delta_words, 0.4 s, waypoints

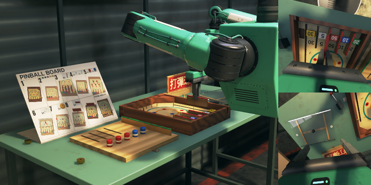R 402 270 2030, 0 100 0, -86 0 -51, 110. L 249 426 1666, 0 100 -1, -68 -1 -73, 7. Base. Camera 519, -1 23 97, 100 2 0

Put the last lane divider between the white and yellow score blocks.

R right 0 L right 39 down 18 away 21 tipaway 0 close 7
